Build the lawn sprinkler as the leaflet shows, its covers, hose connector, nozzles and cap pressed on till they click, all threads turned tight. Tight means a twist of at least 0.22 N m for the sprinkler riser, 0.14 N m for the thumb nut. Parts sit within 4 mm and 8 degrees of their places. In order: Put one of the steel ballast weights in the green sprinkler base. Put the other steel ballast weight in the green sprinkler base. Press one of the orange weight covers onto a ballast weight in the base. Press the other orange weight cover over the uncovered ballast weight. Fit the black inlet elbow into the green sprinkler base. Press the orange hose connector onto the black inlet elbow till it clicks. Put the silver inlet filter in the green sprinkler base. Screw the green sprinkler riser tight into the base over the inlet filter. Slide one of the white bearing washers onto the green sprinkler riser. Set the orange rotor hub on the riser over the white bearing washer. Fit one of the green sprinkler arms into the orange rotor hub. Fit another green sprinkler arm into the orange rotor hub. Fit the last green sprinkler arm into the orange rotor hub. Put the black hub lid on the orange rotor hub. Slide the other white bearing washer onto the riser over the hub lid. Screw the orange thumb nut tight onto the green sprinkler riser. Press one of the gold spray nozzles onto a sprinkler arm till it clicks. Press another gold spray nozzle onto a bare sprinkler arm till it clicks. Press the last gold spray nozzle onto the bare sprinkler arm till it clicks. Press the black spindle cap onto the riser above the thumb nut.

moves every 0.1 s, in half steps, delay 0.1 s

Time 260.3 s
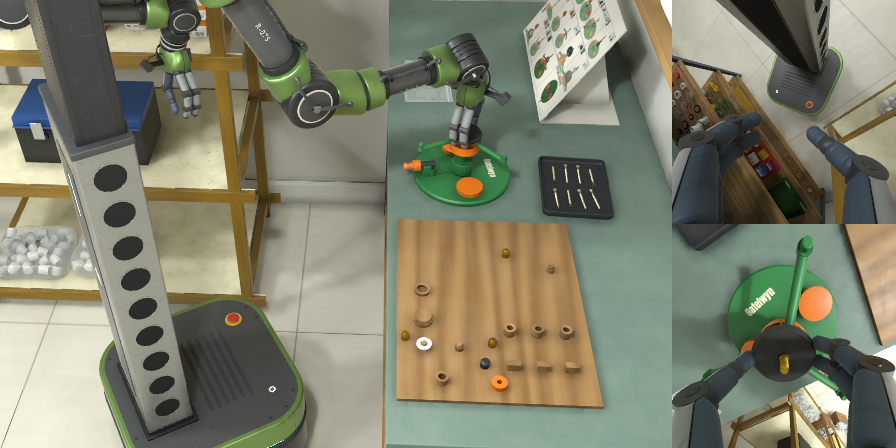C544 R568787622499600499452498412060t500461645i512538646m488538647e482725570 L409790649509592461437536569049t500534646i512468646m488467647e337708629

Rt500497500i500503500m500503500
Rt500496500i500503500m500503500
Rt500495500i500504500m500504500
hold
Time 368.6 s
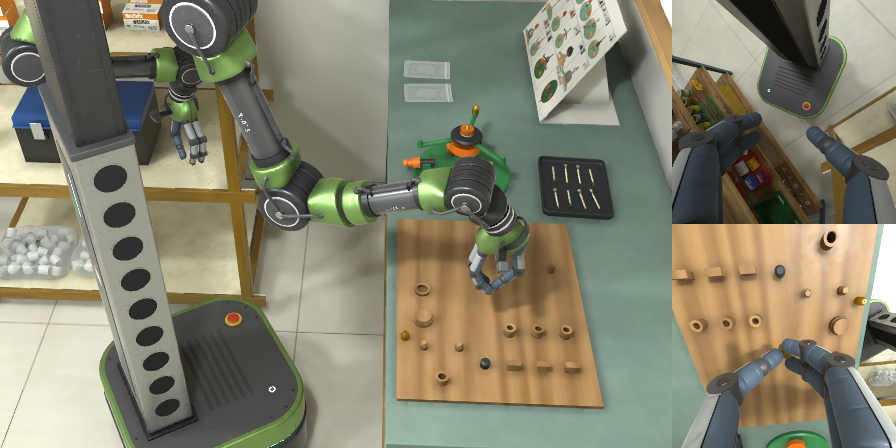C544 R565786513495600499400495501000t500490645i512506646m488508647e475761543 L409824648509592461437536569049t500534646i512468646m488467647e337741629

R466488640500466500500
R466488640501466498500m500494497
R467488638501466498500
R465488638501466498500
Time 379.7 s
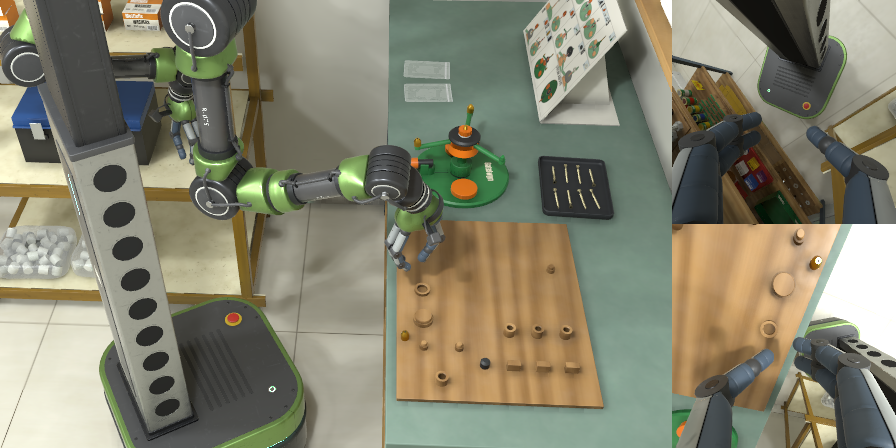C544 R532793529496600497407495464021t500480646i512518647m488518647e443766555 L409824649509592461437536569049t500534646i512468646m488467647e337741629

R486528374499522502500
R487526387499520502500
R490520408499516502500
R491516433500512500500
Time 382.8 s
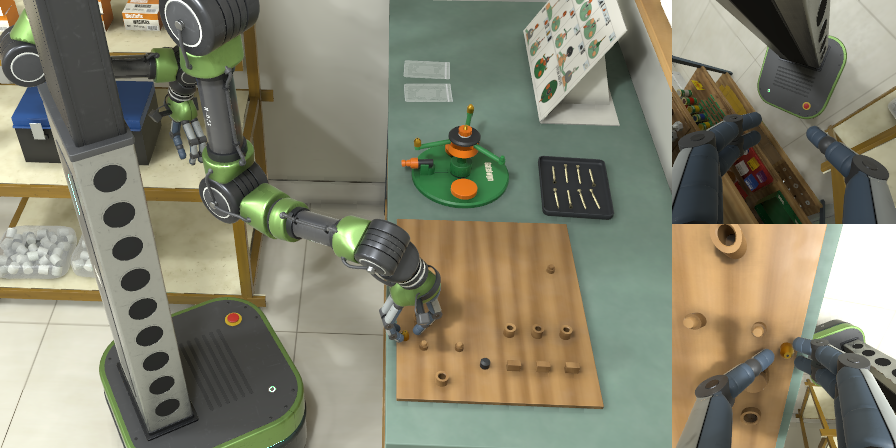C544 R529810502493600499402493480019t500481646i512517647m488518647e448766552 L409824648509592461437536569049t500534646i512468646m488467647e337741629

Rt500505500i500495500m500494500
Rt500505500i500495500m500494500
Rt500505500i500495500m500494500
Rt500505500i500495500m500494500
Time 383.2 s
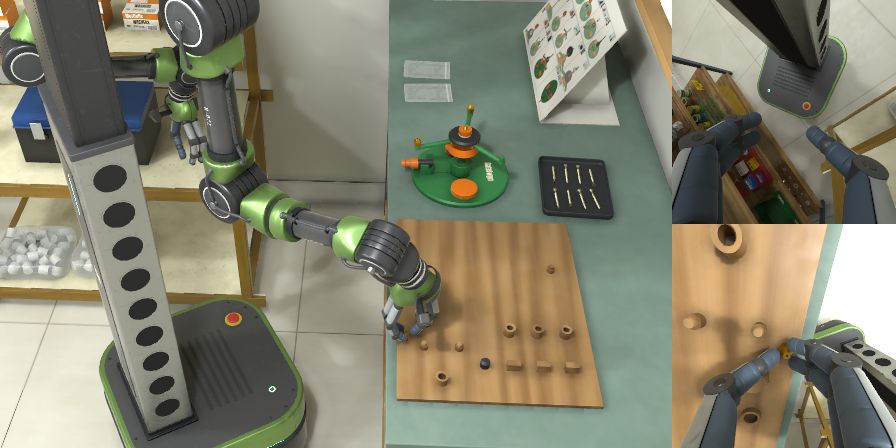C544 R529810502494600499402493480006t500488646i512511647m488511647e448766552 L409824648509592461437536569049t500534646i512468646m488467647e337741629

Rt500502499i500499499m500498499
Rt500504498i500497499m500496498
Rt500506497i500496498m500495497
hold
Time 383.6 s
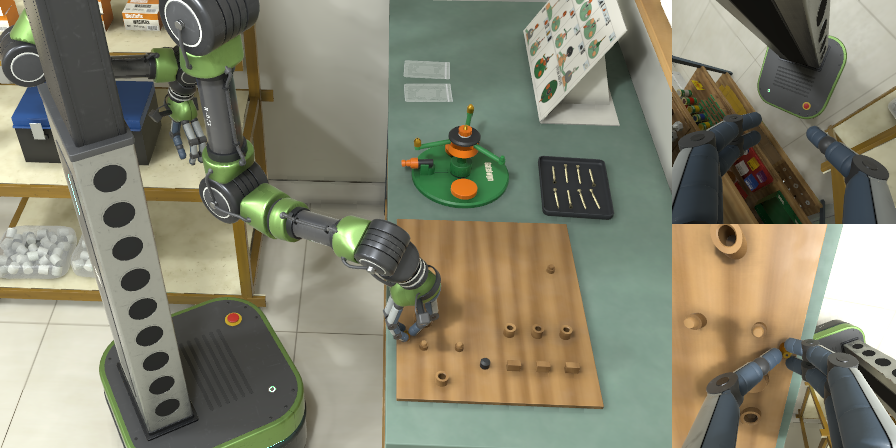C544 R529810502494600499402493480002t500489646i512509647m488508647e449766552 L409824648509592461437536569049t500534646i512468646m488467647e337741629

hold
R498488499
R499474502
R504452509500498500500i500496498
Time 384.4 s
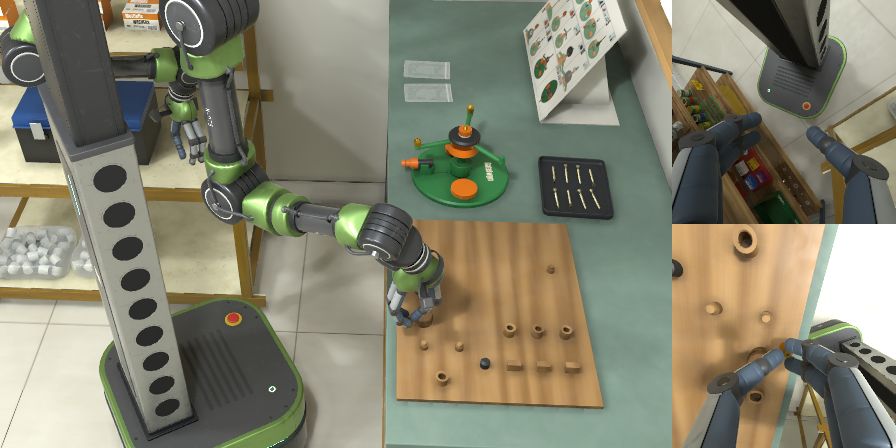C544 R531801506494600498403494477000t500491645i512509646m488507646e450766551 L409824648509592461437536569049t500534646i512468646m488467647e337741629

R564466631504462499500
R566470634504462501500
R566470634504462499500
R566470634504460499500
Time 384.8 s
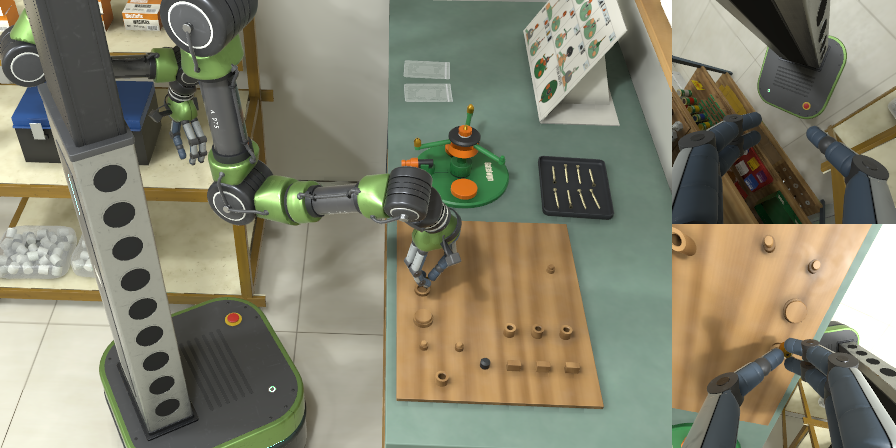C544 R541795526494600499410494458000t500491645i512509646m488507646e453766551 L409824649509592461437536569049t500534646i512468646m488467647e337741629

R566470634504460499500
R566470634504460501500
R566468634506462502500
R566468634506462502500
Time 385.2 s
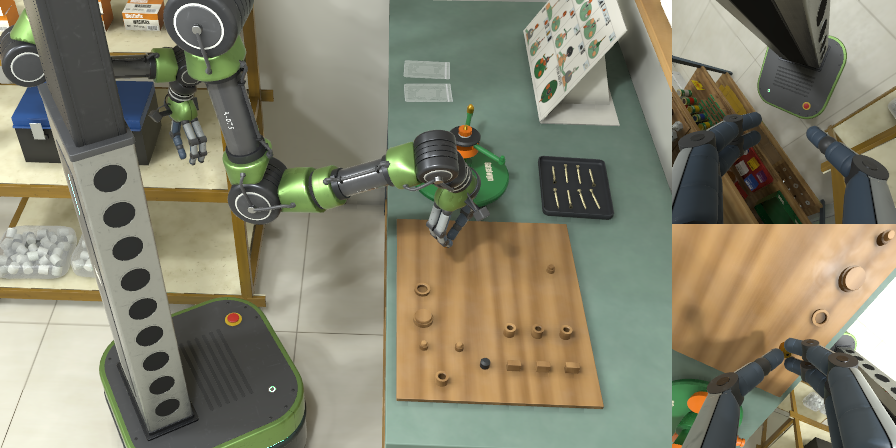C544 R552790548494600499422495438000t500491645i512509646m488507646e462765551 L409824648509592461437536569049t500534646i512468646m488467647e337741629

R566468634506462500500
R564468633504460499500
R564468633504460501500
R564468633504460501500
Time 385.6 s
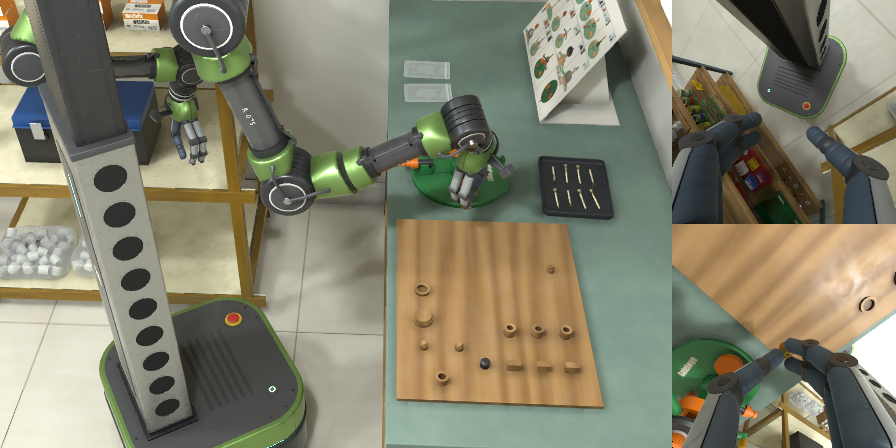C544 R563785570494600500437496422000t500491645i512509646m488507646e476762554 L409824649509592461437536569049t500534646i512468646m488467647e337741629

R564468631504462501500
R560470624504464501500
R555472612504468501500
R543478588504474501500
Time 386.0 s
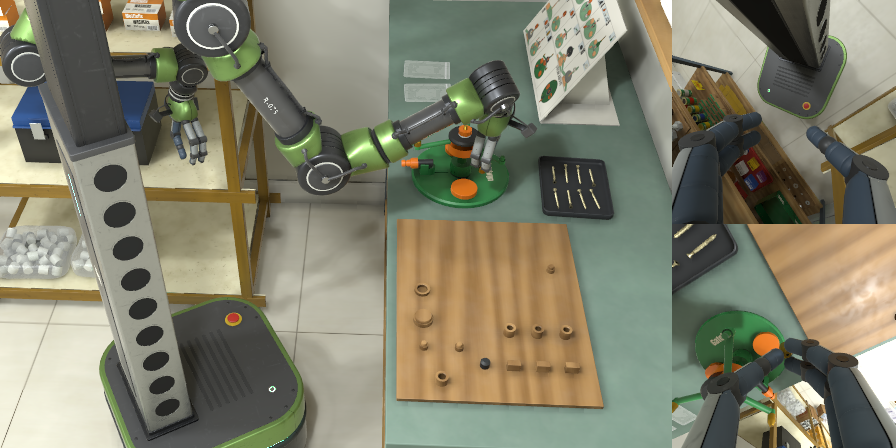C544 R574781592492600500456496410000t500491645i512509646m488507646e491755561 L409824649509592461437536569049t500534646i512468646m488467647e337741629

R530482566504482499500
R517488538502488499500
hold
hold
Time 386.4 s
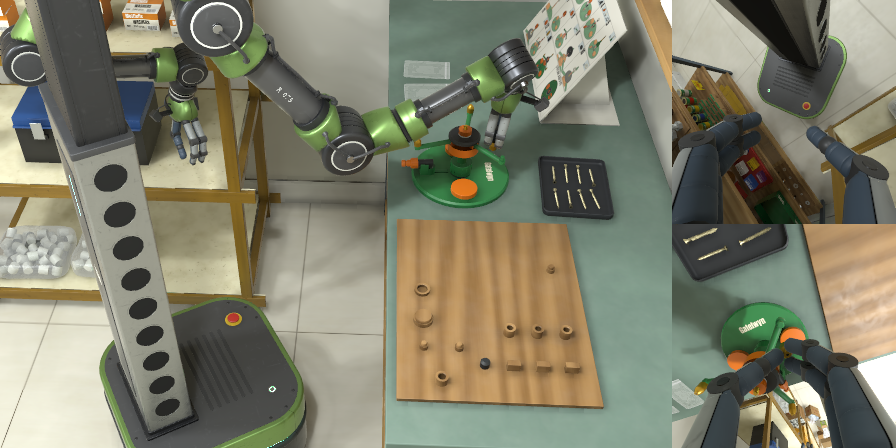C544 R580778604492600500467498405000t500491645i512509646m488507646e499749567 L409824649509592461437536569049t500534646i512468646m488467647e337741629

hold
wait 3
R497498497
hold
hold
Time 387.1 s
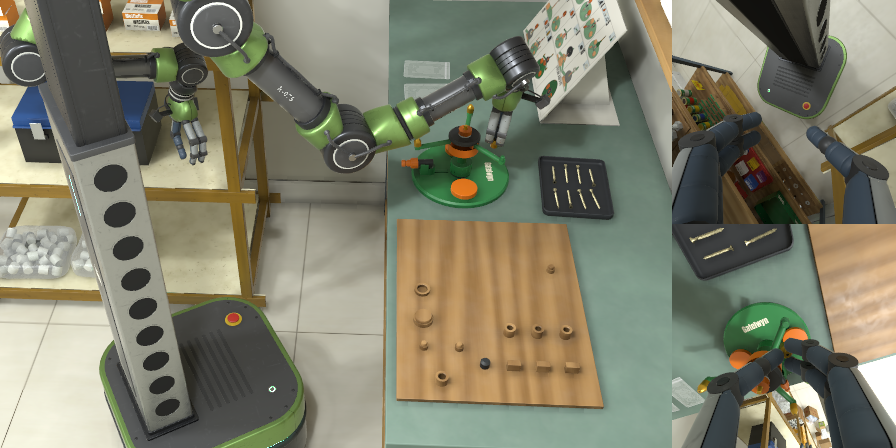C544 R580777605492600500469498405000t500491645i512509646m488507646e500749567 L409824649509592461437536569049t500534646i512468646m488467647e337741629

hold
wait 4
R511504497498500501500
R523510492493500504500
R532512490490500506500
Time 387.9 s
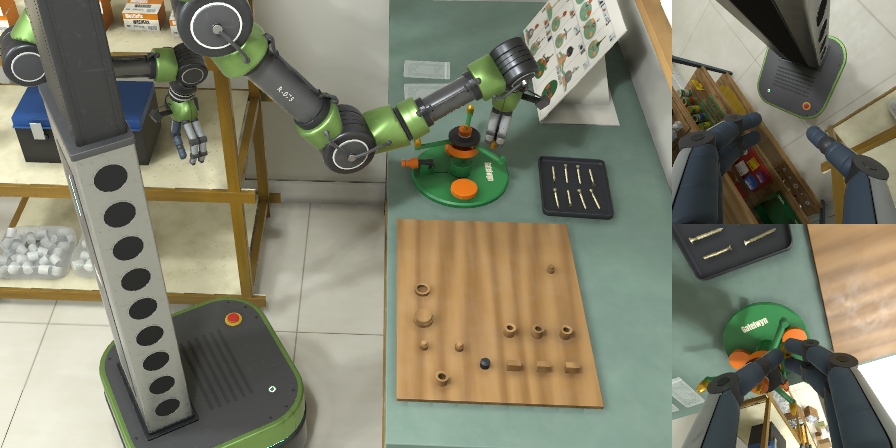C544 R580778605492600500469498405000t500491645i512509646m488507646e500749567 L409824649509592461437536569049t500534646i512468646m488467647e337741629

R527512491491500504500
R516506494
R505504495
R501510498
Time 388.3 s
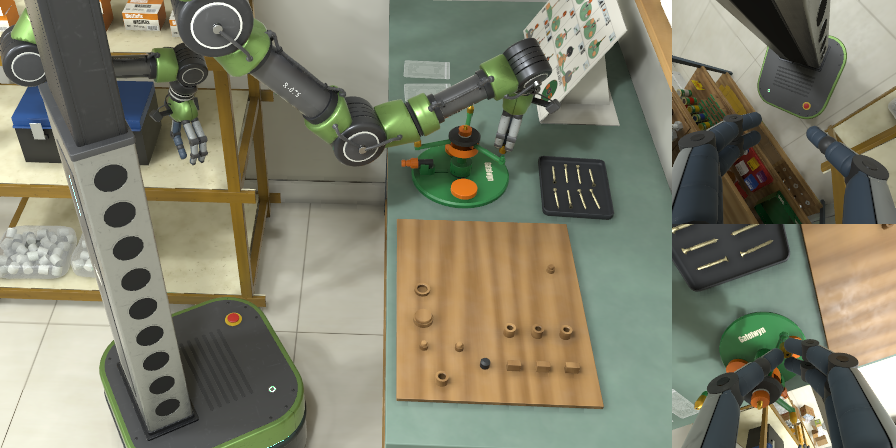C544 R585780603489599495469492405000t500491645i512509646m488507646e505745568 L409824649509592461437536569049t500534646i512468646m488467647e337741629

R499520498500500500500
R501528498505500505500
R503530495511500511500
R506528493515500514500
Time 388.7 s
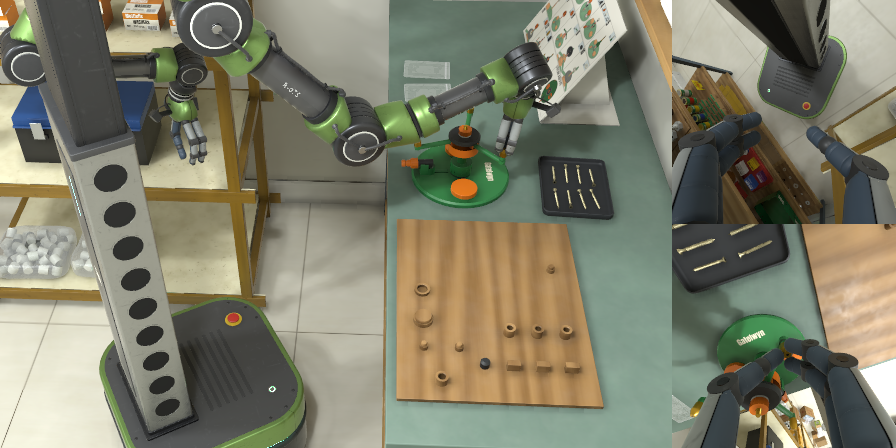C544 R585783603489599495469492405000t500491645i512509646m488507646e505745568 L409824649509592461437536569049t500534646i512468646m488467647e337741629

R504528493517500515500
R502526494515500514500t500505498i500495498m500495498
R501524496511500511500
hold
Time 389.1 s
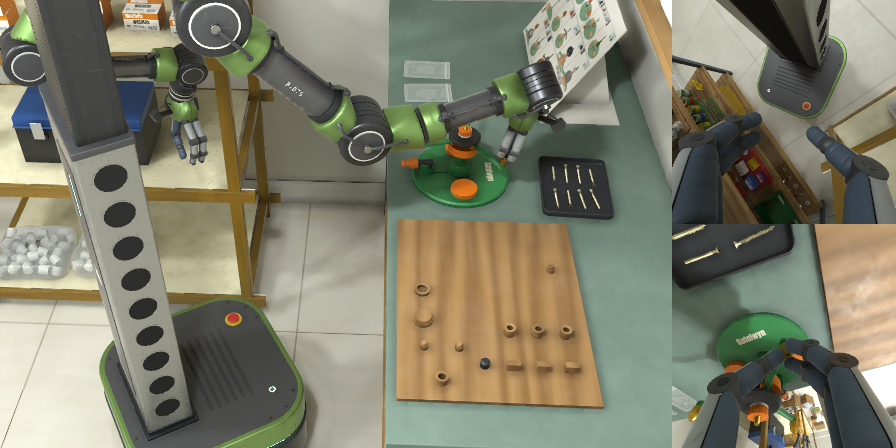C544 R586787602481598504469498405000t500492644i512509646m488507646e508743566 L409824649509592461437536569049t500534646i512468646m488467647e337741629

R498514499503500503500t500503499m500496499
hold
hold
hold
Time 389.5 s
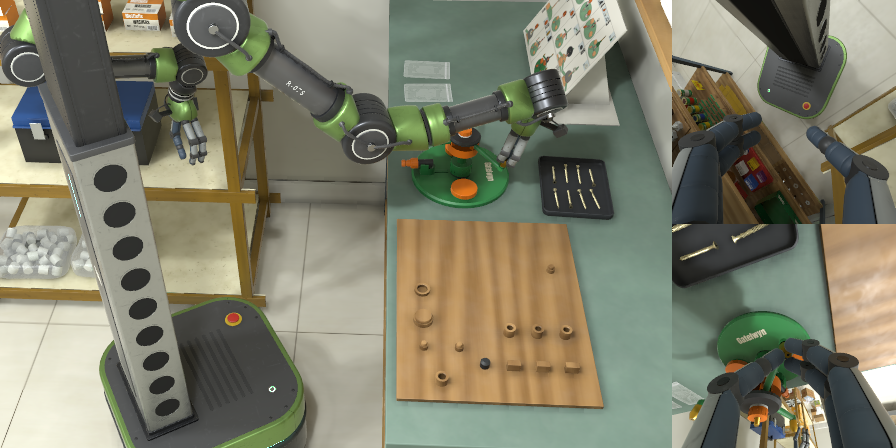C544 R587788602478597507469500405000t500492644i512509646m488507646e510741565 L409824649509592461437536569049t500534646i512468646m488467647e337741629

hold
R496512499501500502500
R496518499503500503500
R496524499505500505500
R496528499
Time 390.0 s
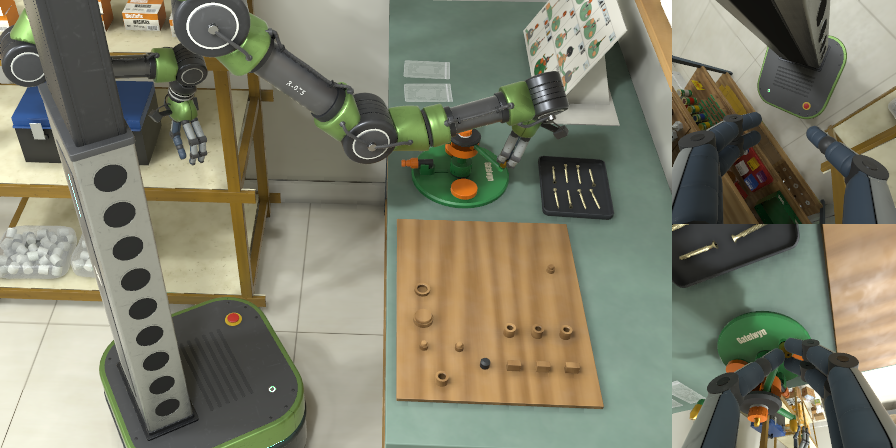C544 R587789602477597508469501405000t500492644i512509646m488506646e510741565 L409824649509592461437536569049t500534646i512468646m488467647e337741629

R496530501
R494534500501500502500
hold
hold
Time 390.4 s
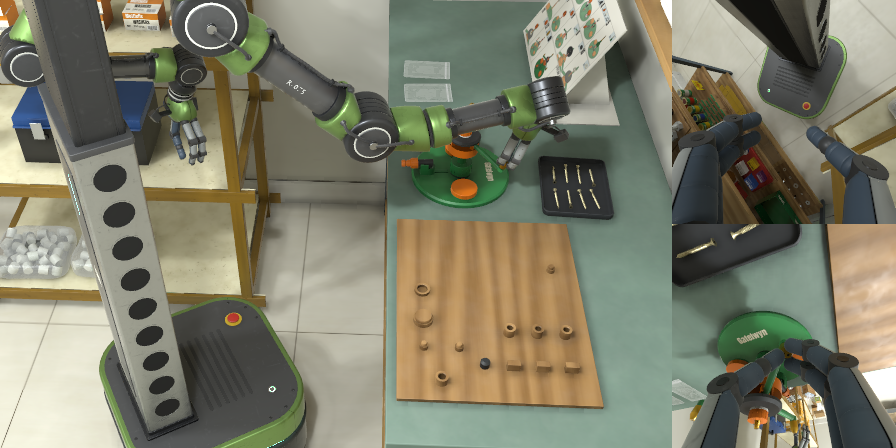C544 R587790602475596510469502405000t500492644i512509646m488506646e511740565 L408824649510592461438536569049t500534646i512468646m488467647e337741629

hold
hold
hold
R494532500
R494536500499500502500
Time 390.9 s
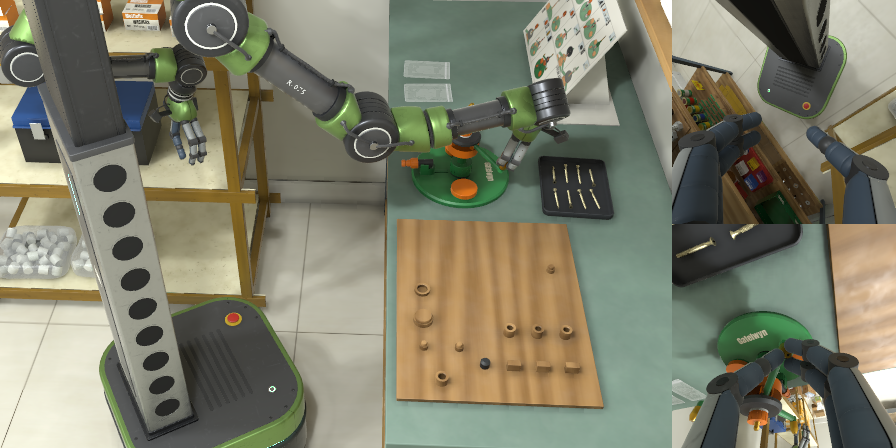C544 R587791602475596510469502405000t500492644i512509646m488506646e511740564 L408824649510592461438536569049t500534646i512468646m488467647e337741629

R494538500
hold
hold
hold
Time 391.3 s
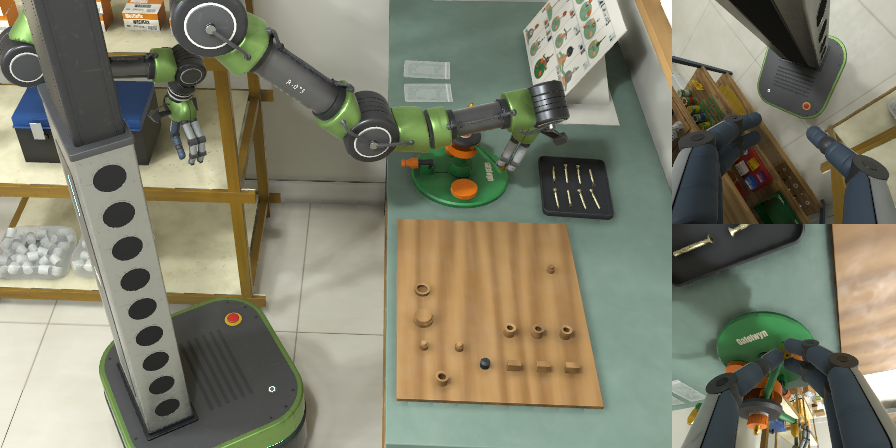C544 R587792602475596511469503405000t500491644i512509646m488506646e511740565 L408824649510592461438536569049t500534646i512468646m488467647e337741629

hold
hold
hold
hold
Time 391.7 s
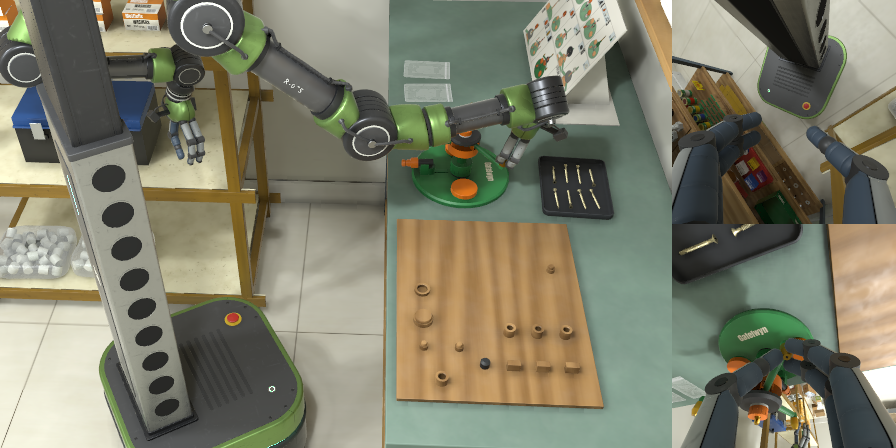C544 R586789602475596511469503405000t500490644i512510645m488506645e512739565 L407824648510592461438536569049t500534646i512468646m488467647e337741629

hold
Rt500509497
hold
R497494497
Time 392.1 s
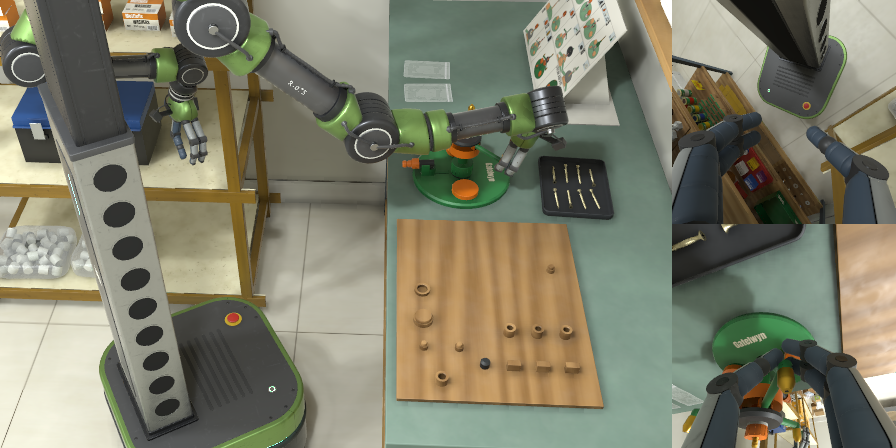C544 R587796602474596510469502405000t500493644i512506645m488505646e511741565 L409824649509592461437536569049t500534646i512468646m488467647e337742629

R492474498499500498500m500498499
R492466498497500495500
R496474501
hold
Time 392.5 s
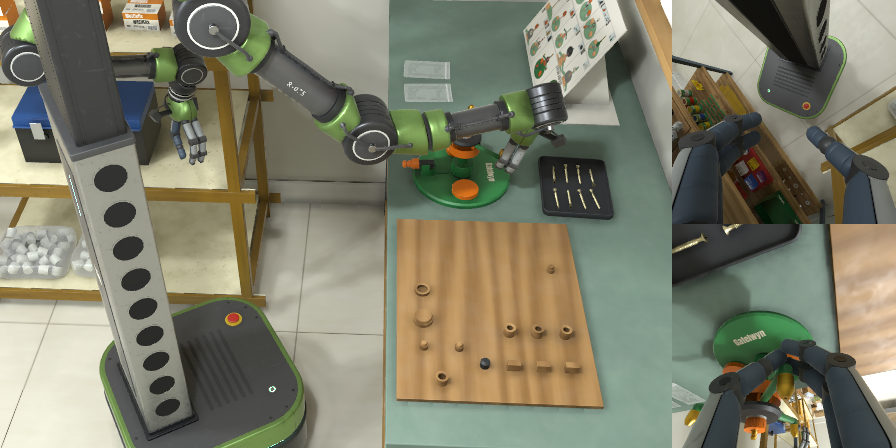C544 R586793602475596509469501405000t500494643i512505645m488504645e510741564 L408824648509592461437536569049t500534646i512468646m488467647e337741629

R502496501t500501500
Rt500499501i500501501m500501500
hold
hold
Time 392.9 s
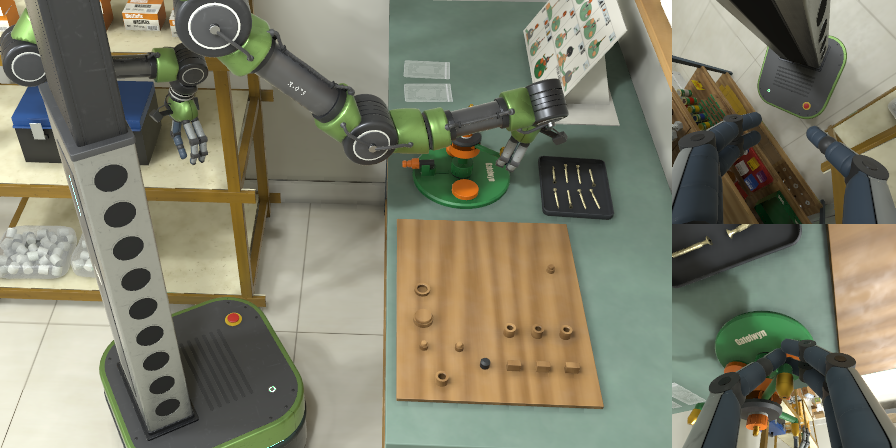C544 R587792602476597509469501405000t500494644i512506645m488505646e510741565 L409824649509592461437536569049t500534646i512468646m488467647e337741629

Rm500499500
hold
R498490501497500497500
R495468505489500489500t500501500
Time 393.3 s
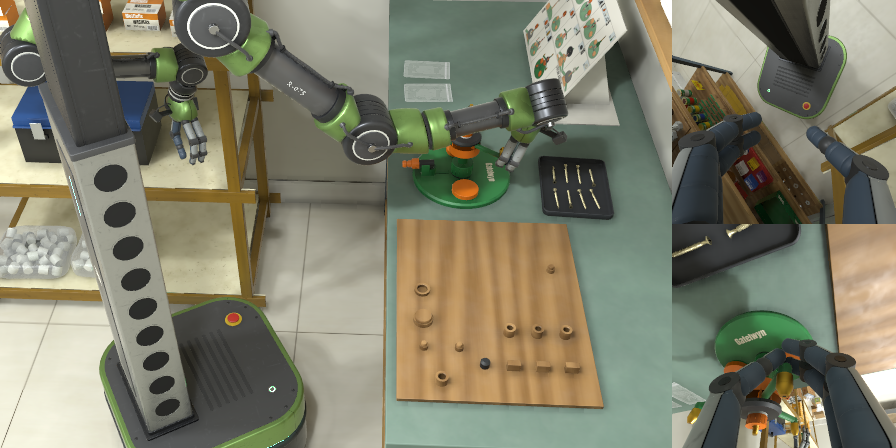C544 R587792602476597509469501405000t500493644i512506646m488505646e510741565 L409824649509592461437536569049t500534646i512468646m488467647e337741629

R490448508480498480500i500499500
R487440509477500477500m500498499
R488440507479500480500m500496499
R490444506t500503498i500499499m500496498
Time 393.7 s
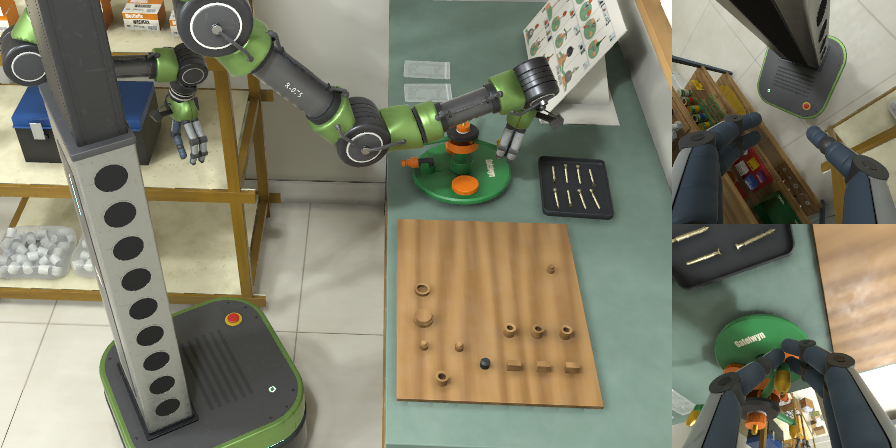C544 R586785603486599499469495405000t500492645i512506646m488507647e506744567 L409824649509592461437536569049t500534646i512468646m488467647e337741629

R495444497493500494500t500502499m500497498
R494440484499502498500t500497500i500505501m500502499
R490450460501506498500t500488501i500512501m500511500
R483476423501514498500t500485501i500514501m500515501
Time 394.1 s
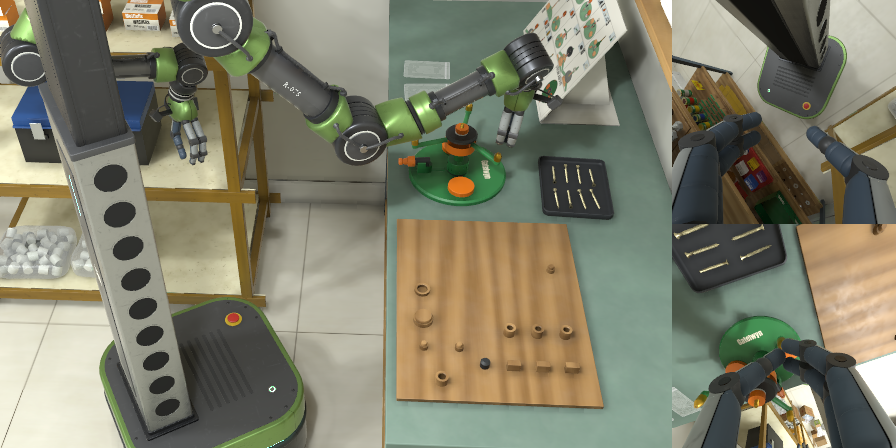C544 R585776602490599495468492405000t500492644i512507646m488507646e505745568 L409824649509592461437536569049t500534646i512468646m488467647e337741629

R478506390501520498500i500511501
R473524369499522498500
R473532362499522498500
R473532362499522498500i500501500
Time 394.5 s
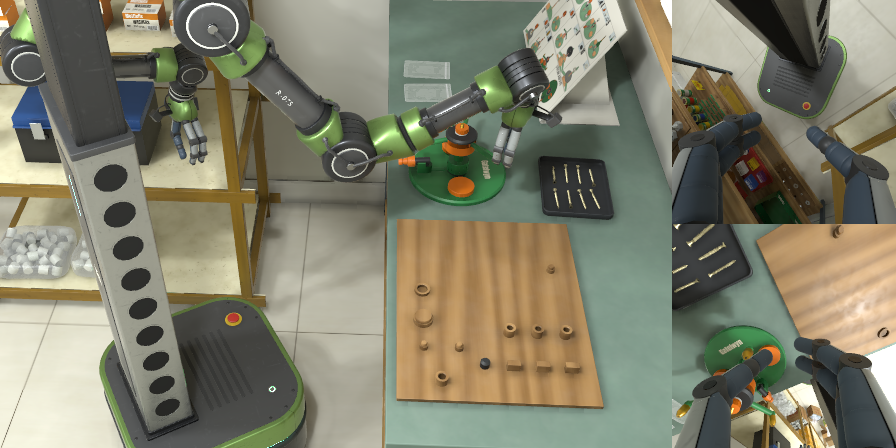C544 R582776584491600496459493409024t500478645i512520647m488520647e501749561 L409824649509592461437536569049t500534646i512468646m488467647e337741629

R474534365499524498500
R474534367499524498500
R472532366499524498500
R472532364499524498500
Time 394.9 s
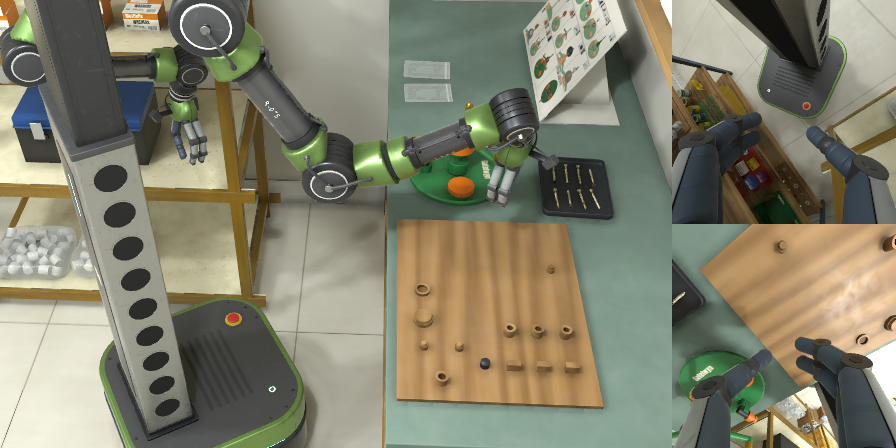C544 R578782562492600497447493416025t500478645i512520647m488520647e493754553 L409824649509592461437536569049t500534646i512468646m488467647e337741629

R472532364499524498500
R472534364496522499500
R472532364497522497500
R472532364497522497500
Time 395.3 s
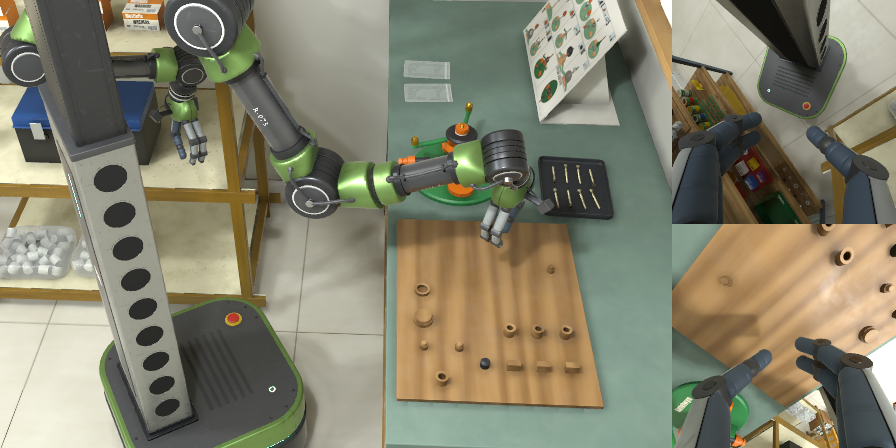C544 R574787540493600498436494424025t500478645i512520647m488520647e487757546 L409824648509592461437536569049t500534646i512468646m488467647e337741629

R472532364499524498500
R474532365497524497500
R474532365497524497500
R474532367497524497500
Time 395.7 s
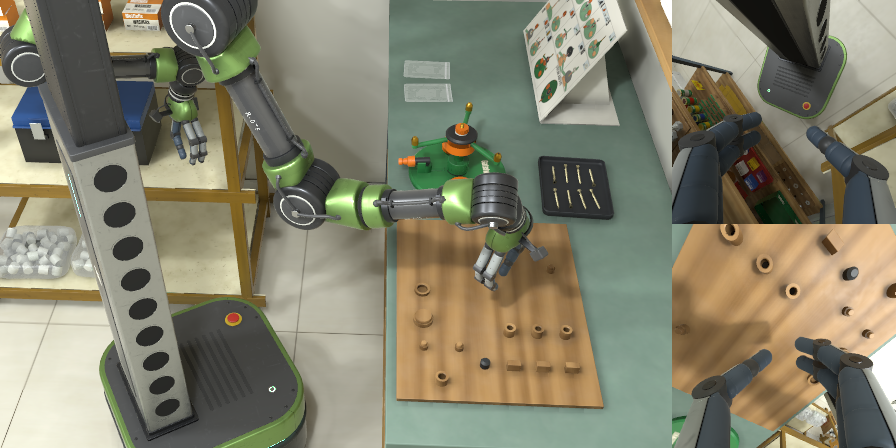C544 R570793517494600498426494433025t500478645i512520647m488520647e483758539 L409824648509592461437536569049t500534646i512468646m488467647e337741629

R473530369497522497500
R475530377496522499500
R477526392496518499500
R481520416498514499500
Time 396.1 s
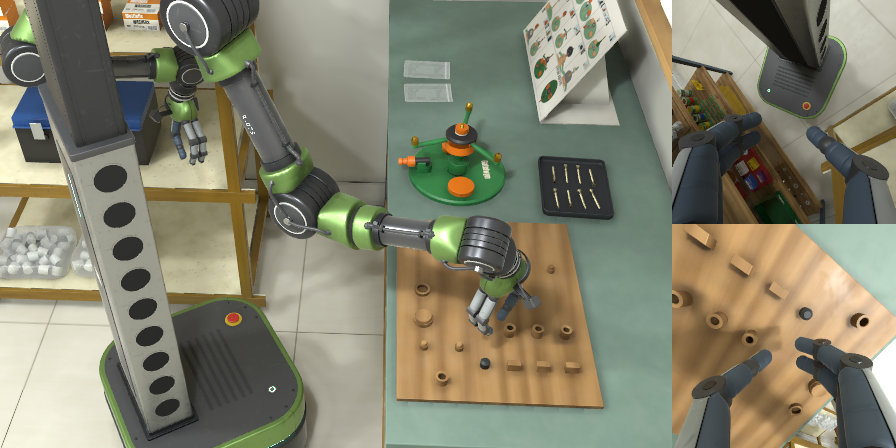C544 R566798496495600497418494443025t500478645i512520647m488520647e482757532 L409824648509592461437536569049t500534646i512468646m488467647e337741629

R487512441498510499500
hold
R497502489
hold
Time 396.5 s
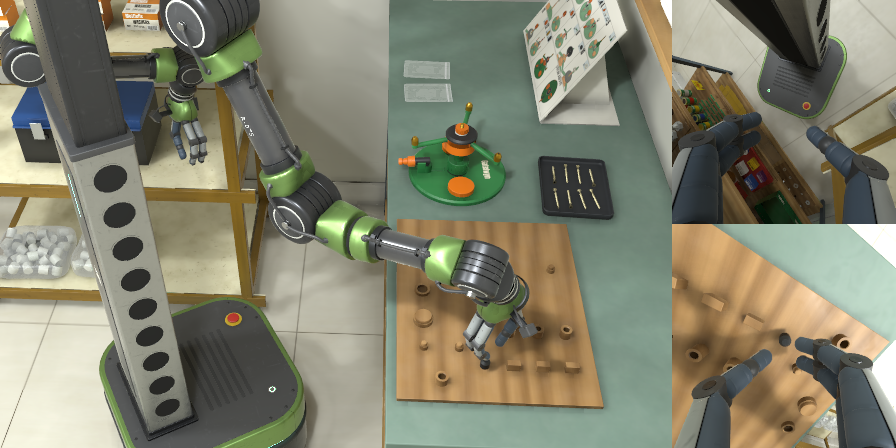C544 R564801486495600497415494448025t500478645i512520647m488520647e483756528 L409824648509592461437536569049t500534646i512468646m488467647e337741629

hold
R498498501
hold
hold
hold
R497498503
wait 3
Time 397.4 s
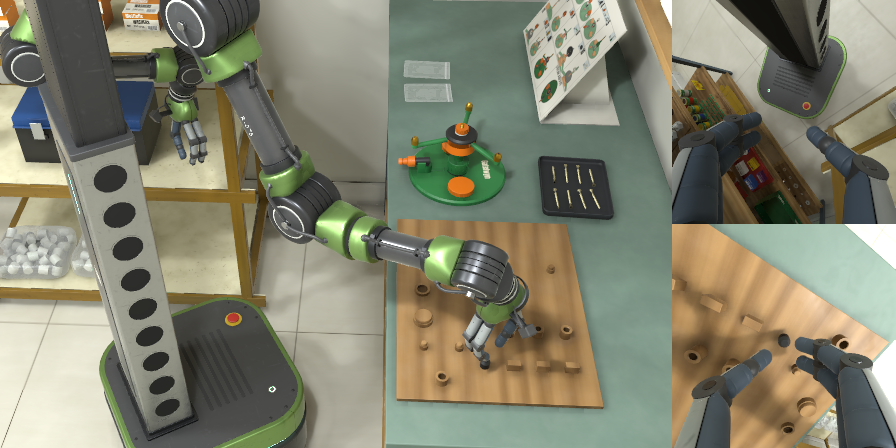C544 R564801486495600497415494448025t500478645i512520647m488520647e482756528 L409824648509592461437536569049t500534646i512468646m488467647e337741629

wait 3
R497508503
R497520503
R497534503501502498500
R498538501
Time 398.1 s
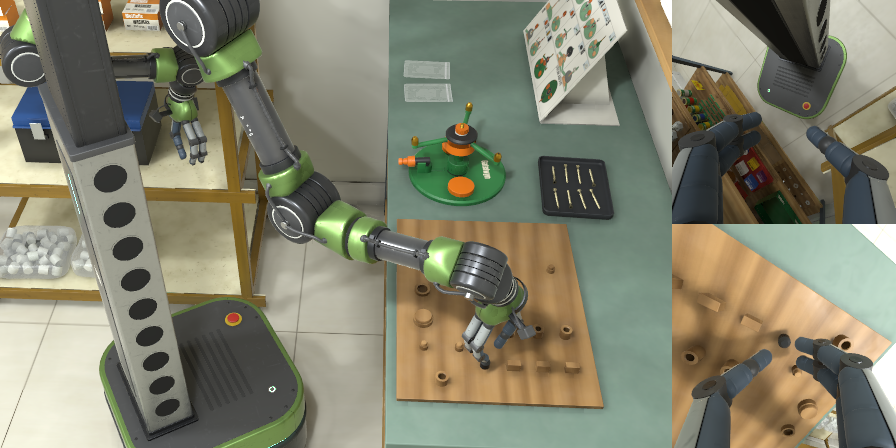C544 R564803486495600497415494448025t500478645i512520647m488520647e482756528 L409824648509592461437536569049t500534646i512468646m488467647e337741629

R498538501
R498532501
R498526501
R499518502
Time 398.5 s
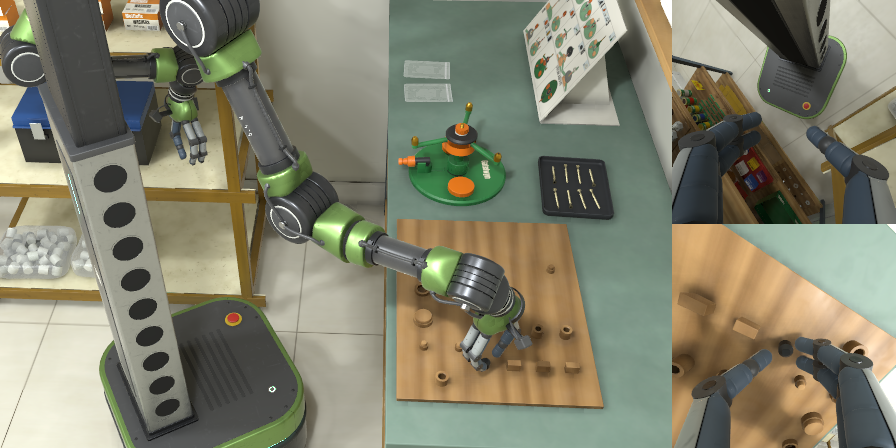C544 R564809486495600497414494449025t500478645i512520647m488520647e481756529 L409824648509592461437536569049t500534646i512468646m488467647e337741629

hold
hold
hold
Rt500504500i500496500m500495500
Ri500495500m500494500
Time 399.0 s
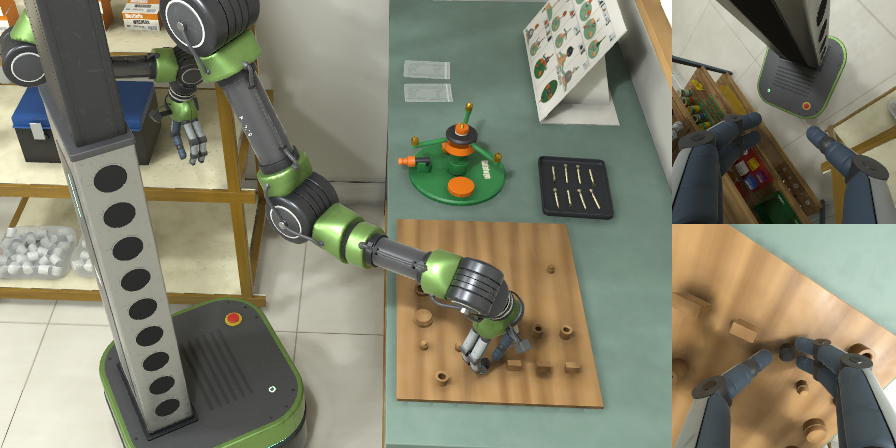C544 R564811486495600497414494449025t500478645i512520647m488520647e481756529 L409824648509592461437536569049t500534646i512468646m488467647e337741629

R498500501t500505500i500495500
Rt500505500i500495500m500494500
Rt500505500i500495500m500494500
Rt500505500i500495500m500494500
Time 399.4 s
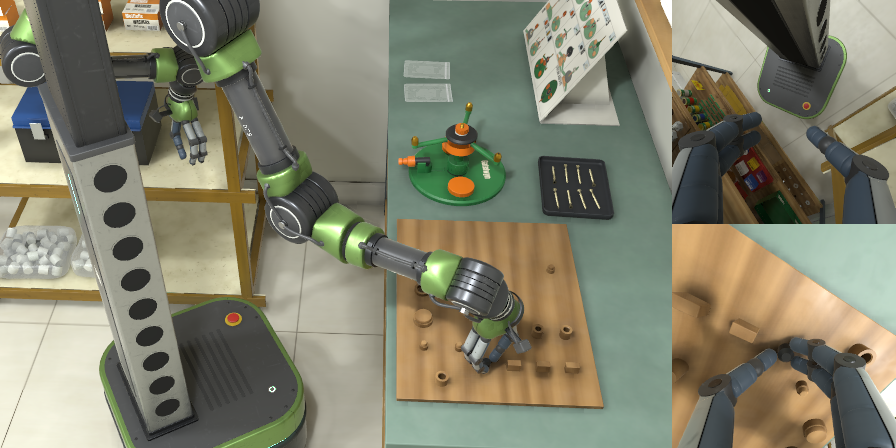C544 R564811486495600497414494449012t500484645i512514647m488513647e481756529 L409824648509592461437536569049t500534646i512468646m488467647e337741629

Rt500499500i500494500m500499500
Rt500505498i500496498m500495498
Rt500511495i500493496m500491496
Rt500514494i500492496m500490496
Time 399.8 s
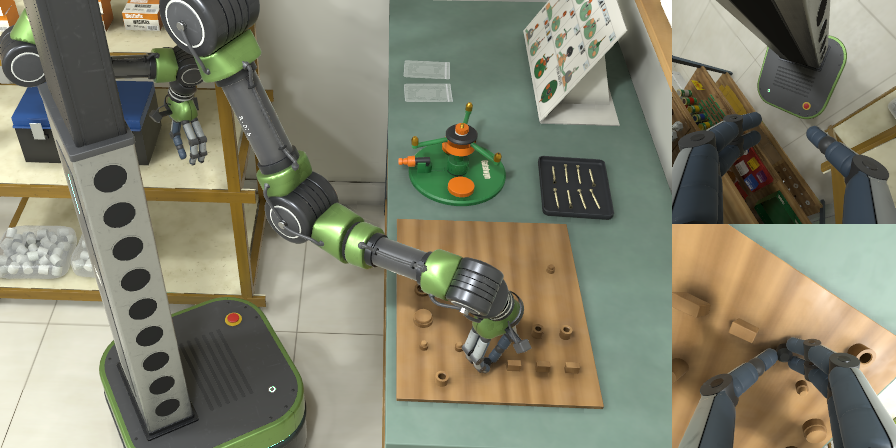C544 R564811486495600497414494449009t500485645i512512647m488511647e481756529 L409824648509592461437536569049t500534646i512468646m488467647e337741629

Rt500510496i500493497m500492497
Rt500510496i500492497
Rm500491496
hold
hold
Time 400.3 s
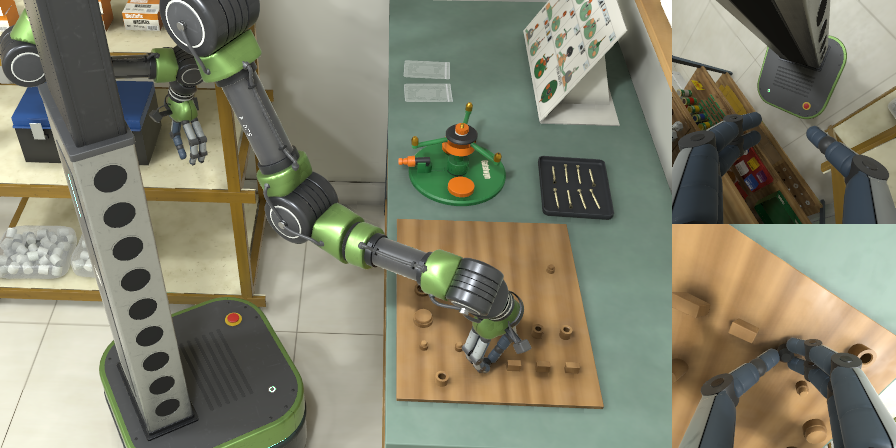C544 R564811486495600497414494449007t500487645i512512646m488511647e481756529 L409824648509592461437536569049t500534646i512468646m488467647e337741629

R498486499t500511496i500491497
R498470499m500491496
R498446501i500491496
R499424504500498500500t500512495m500490496
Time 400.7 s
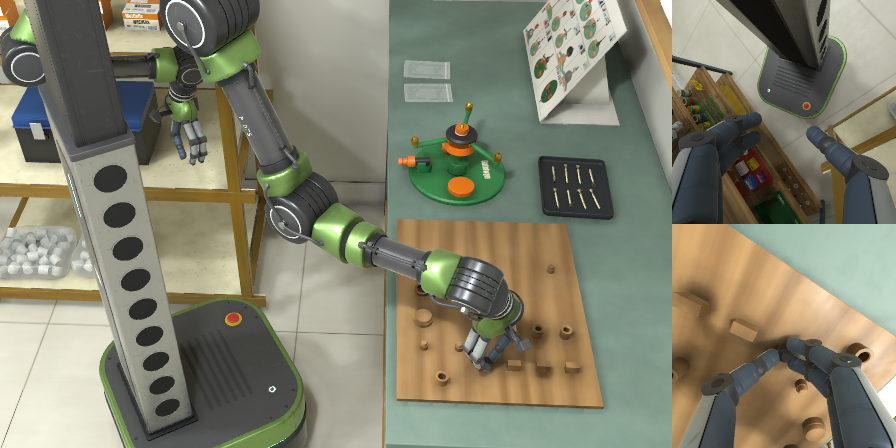C544 R564810486495600497414494448007t500487645i512512646m488510647e481756529 L409824648509592461437536569049t500534646i512468646m488467647e337741629

R498398516500496500500i500490496
R500378531500492500500
R500376560500484500500
R499388589499476502500t500514494i500489496m500489495
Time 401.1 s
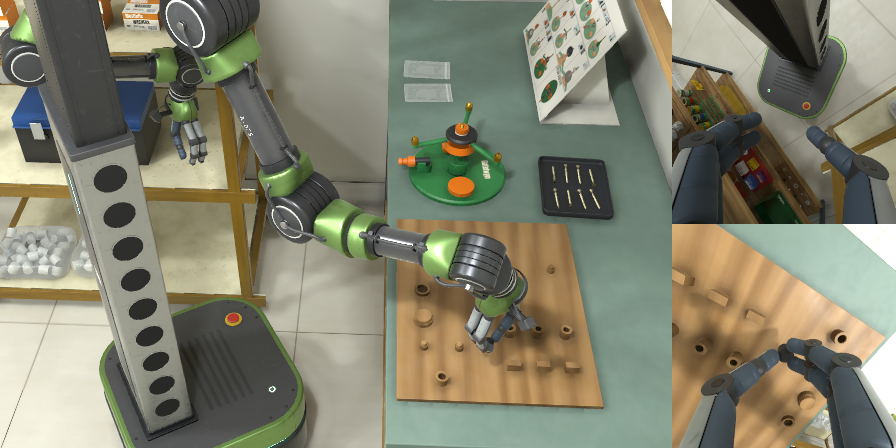C544 R564795488496600497415495447007t500487645i512511646m488510646e482756529 L409824648509592461437536569049t500534646i512468646m488467647e337741629

R499416618499470502500
R500442637499466502500
R502464648500462500500
R501476651502460501500
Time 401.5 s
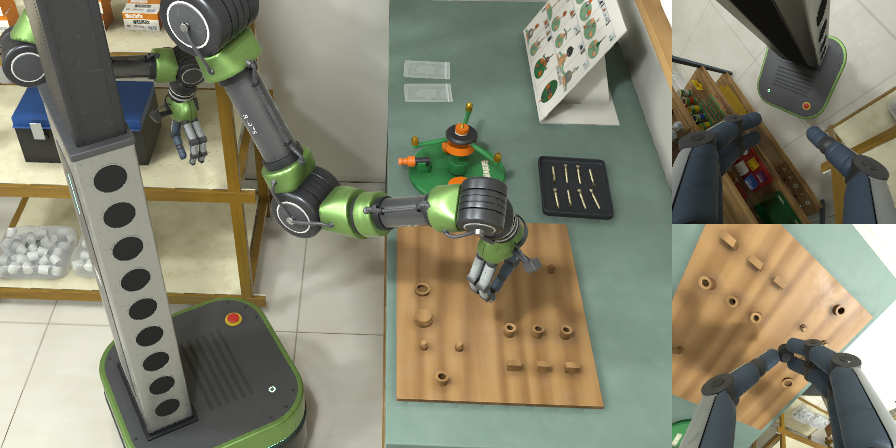C544 R564780505496600495424494435007t500487645i512511646m488510646e483757534 L409824648509592461437536569049t500534646i512468646m488467647e337741629

R501484651502460501500
R501484649502460501500
R501486651502460501500
R501484651502460501500
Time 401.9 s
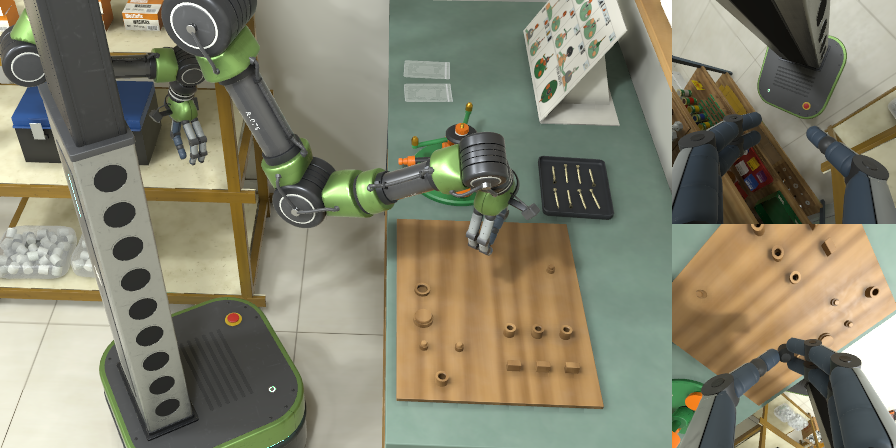C544 R565776529497600495441494419007t500487645i512511646m488510646e483758542 L409824648509592461437536569049t500534646i512468646m488467647e337741629

R501484651500460500500
R501484651500460500500
R501484651500460500500
R501484651502460501500
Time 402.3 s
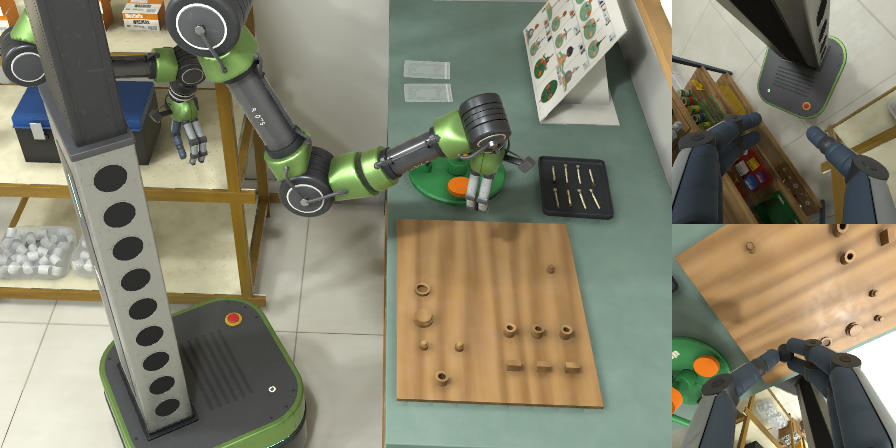C544 R565774554498600494461493408007t500487645i512511646m488510646e484758549 L409824649509592461437536569049t500534646i512468646m488467647e337741629

R501484649502460501500
R501484649502460501500
R501484649502462501500
R501484651502462501500
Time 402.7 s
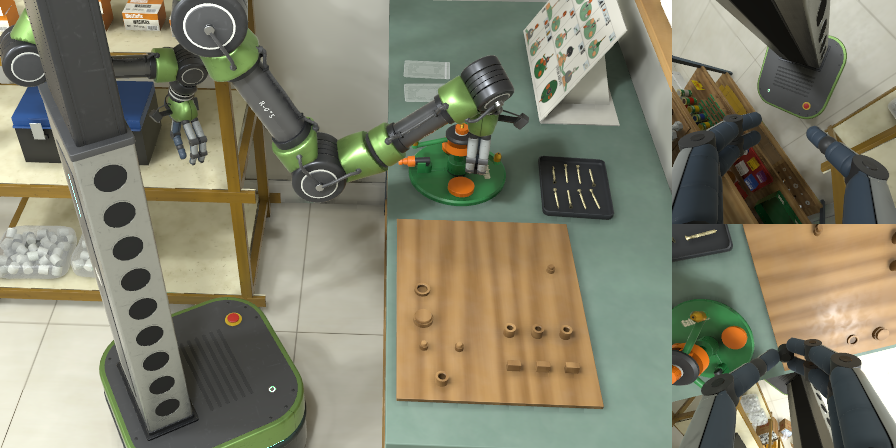C544 R566772579499600493483493402007t500487645i512511646m488510646e488757558 L409824649509592461437536569049t500534646i512468646m488467647e337741629

R501484651500460500500
R501484649501460498500
R500494637501464498500
R501504620502470499500
